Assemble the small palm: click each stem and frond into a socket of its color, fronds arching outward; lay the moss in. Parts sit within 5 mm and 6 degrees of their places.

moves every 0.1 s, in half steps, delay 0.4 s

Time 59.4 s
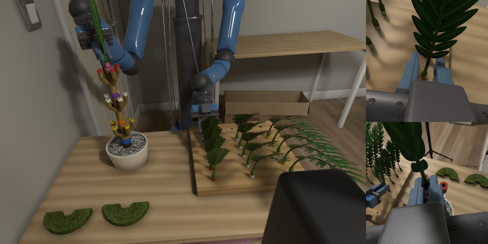C532 R444547405544553427415498447010e436578493 L515620402505557418400500494026e547588521

R499526496
R501510498
R499498498
R500498500
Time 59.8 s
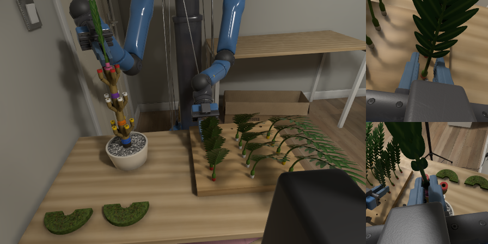C532 R444547405544551426415498447010e436579495 L516620402505557418400500494026e547588521

R501500502
hold
hold
hold
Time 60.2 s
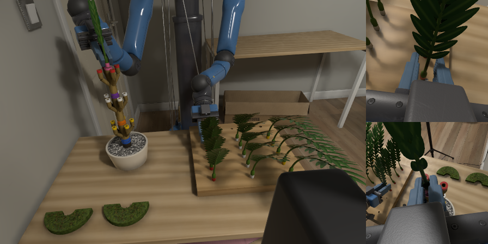C532 R443547404545554429415500447010e435578492 L515620401505558418400500494026e547588521

hold
R501500502503500503500
L498500501
hold
L498500501499500498500
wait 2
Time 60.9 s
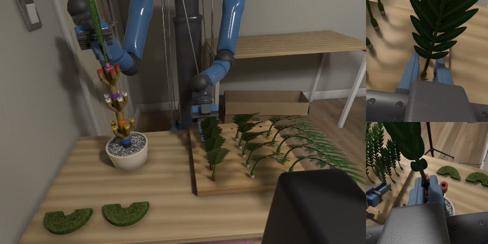C532 R444547404544555429415500447010e435578492 L515620401505558418400500494026e547588521

R501500502502500501512 L502500499500500500473
hold
hold
hold
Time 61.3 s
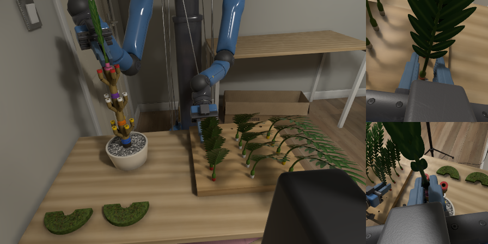C532 R444547404544555429415500447010e435578492 L515620401505557418400501494026e546588521

hold
hold
hold
L501496502496500501500
R499496502 L501490504494500502500
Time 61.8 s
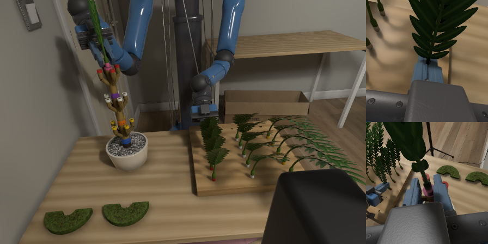C532 R444547405544555429415500447022e435578492 L515620401505557418400501494004e546588521

R490486516 L499474504
R482478531500498500500 L501458502
R488480535500496500500 L501452502
R500488535500490500500 L502454501500504500500
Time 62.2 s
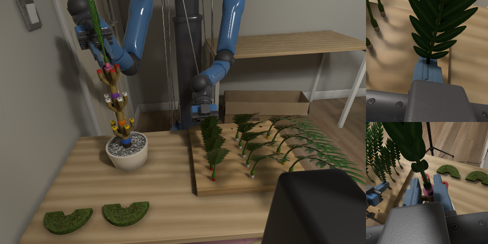C532 R444547405544556430415500447022e435577492 L515620401505556417400500494004e547588522

R520504540498482499500 L508458500500512500500
R540516542498472499500 L517460501500522500500
R558522539498466499500 L523460501498530501500
R571524533497464497500 L526460503499534502500
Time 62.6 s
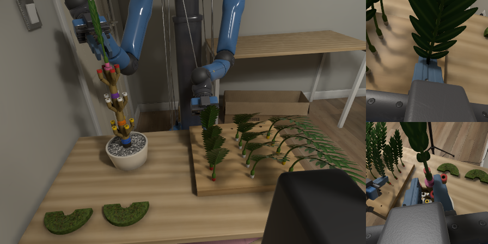C532 R441543411546556431416500445022e433577492 L515611402504556417400500495004e547588522

R582526523499464496500 L525460501501536502500
R590526512499464496500 L525458499500536500500
R596526500499462496500 L525454499500538500500
R600526492499464496500 L525450499500538500500
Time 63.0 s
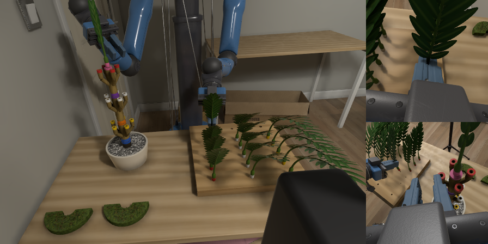C532 R451547419560554441430499428022e434580496 L519602402489555417401500513004e551590523

R603522487499464496500 L521450500500536500500
R603522487498464494500 L520448504500536500500
R599522489498464494500 L519448509500538500500
R596524492498464494500 L516448512500538500500
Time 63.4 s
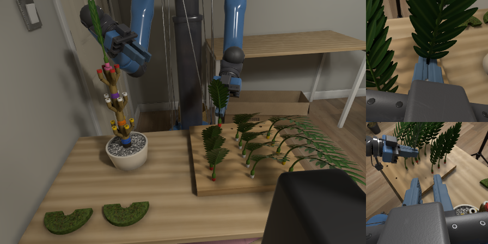C532 R471553421576551460453500412022e441582497 L525593402466555424408499540004e556589521

R593524495498464494500 L510450518500536500500
R587528497498466494500 L506452525500536500500
R578528495500466494500 L499454532500536500500
R571530493500468494500 L493456533500536500500
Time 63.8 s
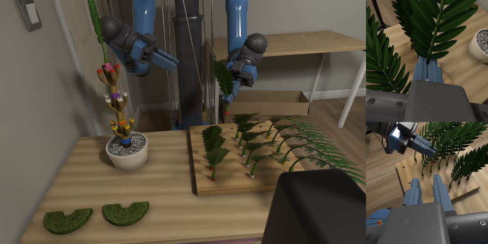C532 R494558418586548482479500402022e449580492 L529581403446555436423500564004e561586513

R556526493500474494500 L483460534500536500500
R538520495501482496500 L478466532502534499500
R518508497499490498500 L474476525502528499500
R504502501 L476484518500520500500
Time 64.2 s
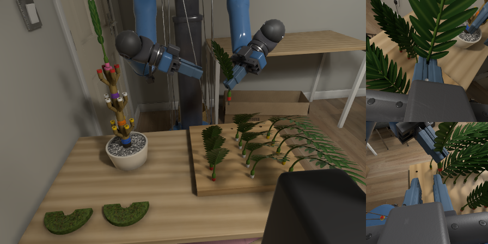C532 R513564417590543506506500400022e456576486 L530571409431555453443500583004e565581505

L486490508500510500500
L495496504
R500498500
hold
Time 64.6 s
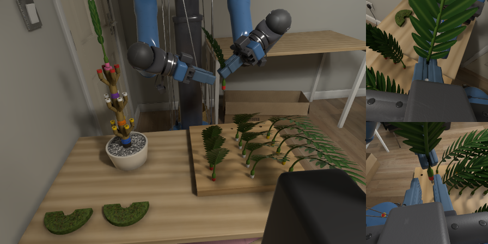C532 R520568416590541517519500402022e461571481 L525564415422556470464500593004e566577499

hold
hold
R515508502
R530516503
R533516505502500499500
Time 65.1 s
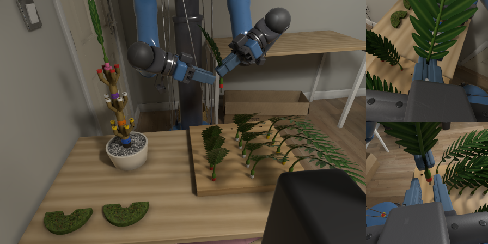C532 R520568416590541517518500402022e461572481 L524564416422556473467499594004e566576498

R529514506
R524512503
R518508503
R509504503
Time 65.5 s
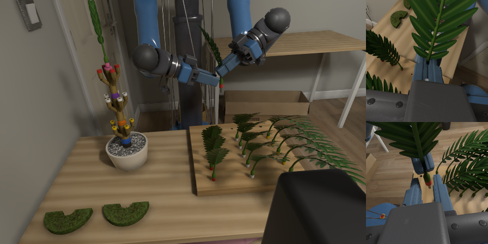C532 R524570417590541517518500402022e462572482 L524564416422556472467499594004e566576498

hold
hold
R498498501500500500478
hold
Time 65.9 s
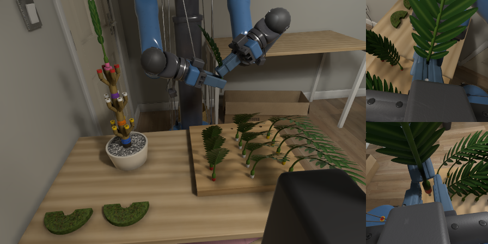C532 R529573417590541517518501402022e464572483 L524564416422556472467499594004e566576498

R500500500
hold
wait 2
L500500500500502500514
hold
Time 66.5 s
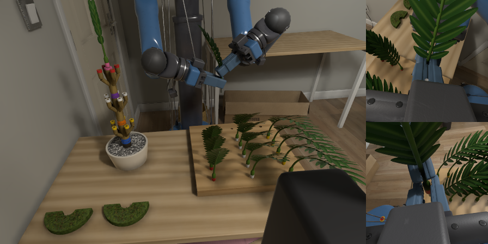C532 R529573418590541517518501402011e464573483 L524564416422556472466500594004e566576498

L500498500500500500500
hold
hold
L499500502
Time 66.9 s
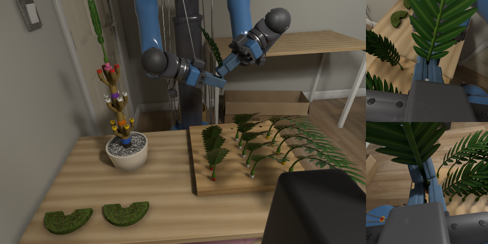C532 R529573417590541517518501402010e464573483 L524564416421556473467500594004e566576498

L503498503500500500540
L514486506500500500540
L528470510499500502540
L535454512498500507529
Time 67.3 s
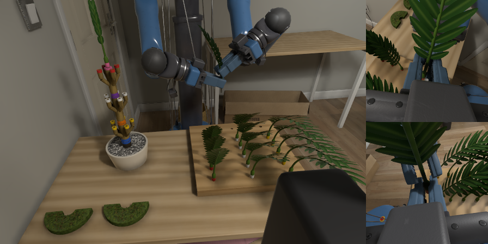C532 R529573417590541517518501402010e464573483 L524564416422556473467500594018e566576498

L533442513497500509500
L531432512496500514500
L526424509495500516500
L521432508494500514500
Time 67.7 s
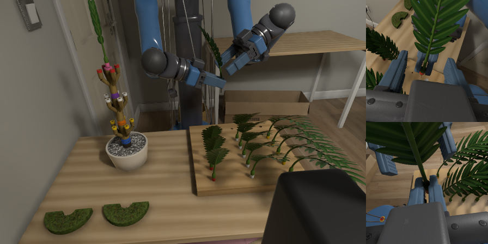C532 R529573417590541517518501402010e464573483 L528559417421554472467500594068e568576498

L516446505495500512500
L509470503
hold
hold
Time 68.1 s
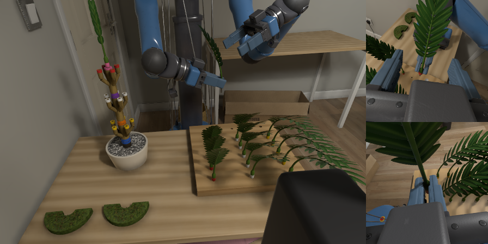C532 R529573417590541517518501402010e464573483 L535544420416545470466500594076e573573495

hold
R480488502500508500500 L495524504500492500500
R454478501500518500500 L491550505501482498460
R432470502500528500500 L486570508501472496460
R418464504498534501500 L484584509503466495460
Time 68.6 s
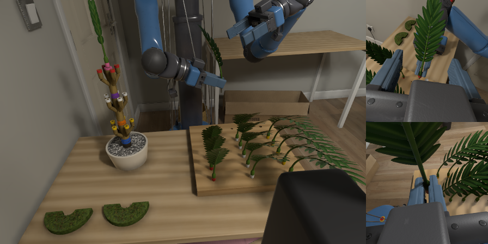C532 R529573417590541517518501402010e464573483 L536539420414541469466500594076e575571494

R411464504500534500500 L483592505503464495460
R410466500501534502500 L484594501503462495472
R410466498501536502500 L485592498503462495500
R407464497500536500500 L484590495505464494500
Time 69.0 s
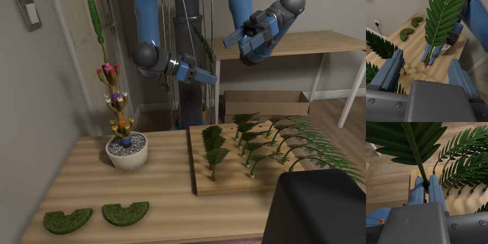C532 R520569417591541505505501400010e460577487 L535549421419543459455500589069e572578502

R405466498500536500500 L482584489505464496500
R403466498500536500500 L480582483503462497500
R403468498500536500500 L478578477503462497500
R403466496500536500500 L477574473505462496500
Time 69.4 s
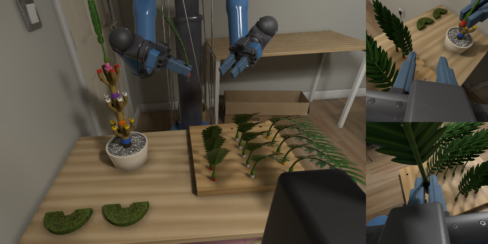C532 R500561418589542480478500402010e452582495 L531569421435547439432500573036e565589521

R403466496499536498500 L476568468506462498500
R400468495500536500500 L474564464506464498500
R398468495500536500500 L473560460506464498500
R398468495500536500500 L472554456506462498500
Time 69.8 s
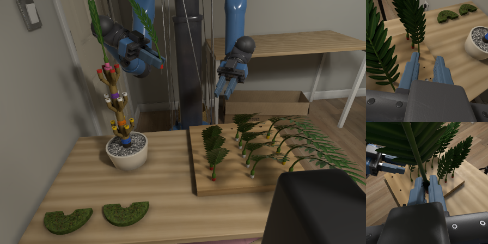C532 R478553417580542456452500412010e445584499 L527588418456550426414500551026e560593533

R404470494498534501500 L473552454506462498500
R418476492498530501500 L478546455506466498500
R444484488500522500500 L482534462504472501500
R471490482500514500500 L487522472502480501500
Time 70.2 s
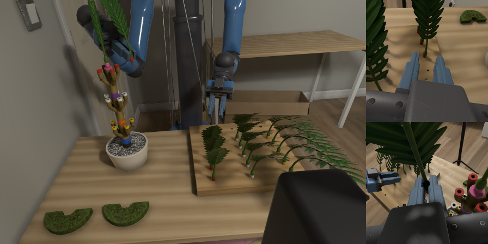C532 R456546416565542436430501429010e438583501 L521602410479554419403500525026e556593531

R499498475 L496512487502488499500
R513504475 L499504496
R512504484
hold
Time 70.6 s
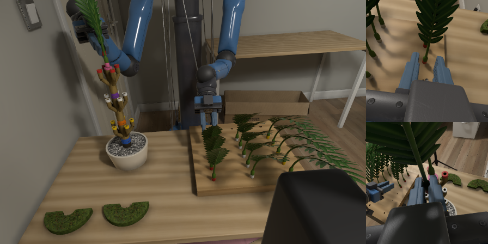C532 R438541415549541423416500446010e432582500 L516612400500557418400500500026e548588521

hold
hold
hold
hold
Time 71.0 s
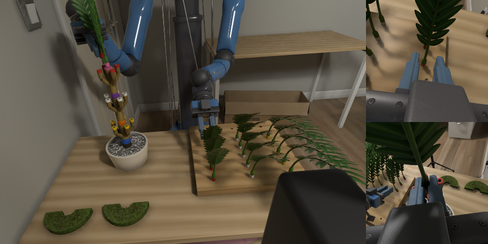C532 R439541410547541422414500448010e433581499 L515614399504558419400500495026e546587519

R502498499
hold
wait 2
R501508502 L501508489
R501518502 L502516479
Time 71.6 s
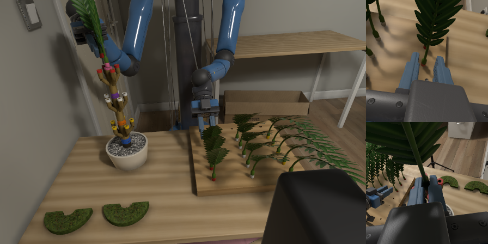C532 R439541410547541422414500448010e433581499 L515614399504558419400500495026e546587519

R500522500 L503518474500498500500
R500522500 L501516475
R500522500 L500516479
R501526502 L501512483499500498500
R501528502 L500510485
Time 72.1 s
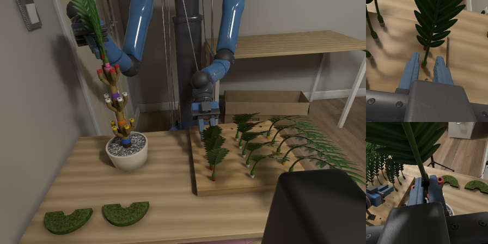C532 R439543410547541422414500448010e433582500 L515616396504558419400500495026e545586517

R500538500 L500508487
R499546498 L500508492
R499552496 L498506494500500500500
L498504494
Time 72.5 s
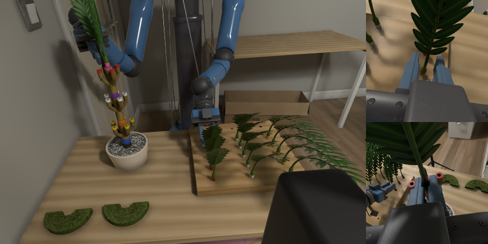C532 R439547410547540421414500448010e435584503 L515619391505558418400501494026e544583512

R501550496
R501538496
R501524496
R501510496
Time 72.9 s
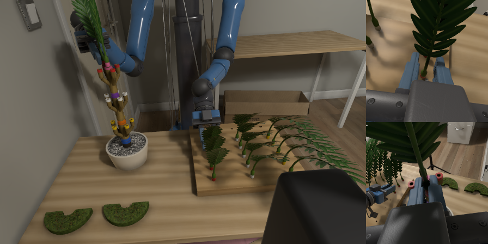C532 R439547410547536419414498449011e436585505 L516620390505557418400501494026e544582511

R501498498
R501496502
R501498502
hold
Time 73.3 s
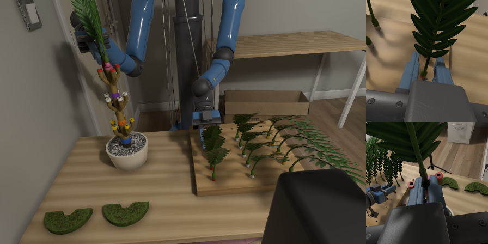C532 R439547410547537420414499449010e435585504 L516620390505557418400501494026e544583511

hold
hold
R499498502502500501512 L500500500500500500474
hold
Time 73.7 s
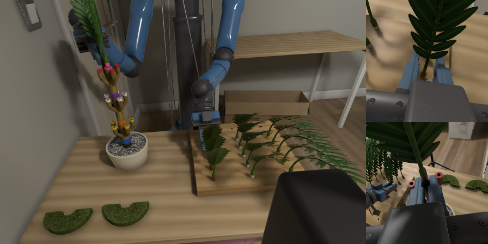C532 R439547409547540422414500448010e435584502 L515621390506557418400501494026e544583511

hold
R501500502
hold
hold
L501500502
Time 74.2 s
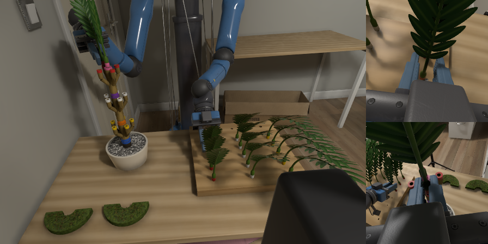C532 R439547409548540422414501448019e435584502 L515620389506557418400501494026e544582511

L501498502496500501500
R499498504 L501492504494500502500
R489490520 L501474504494500502500
R481484535 L501456502
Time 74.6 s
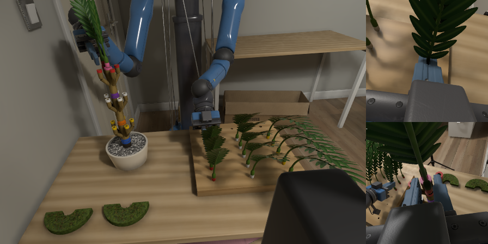C532 R439547410547541422414500448022e435583502 L515620390506557418400501494004e544582511

R485492540500496500500 L498452501
R498508536500490500500 L494458502500504500500
R519536534500480500500 L487466506500512500500
R540564534500470500500 L480470508500520500500
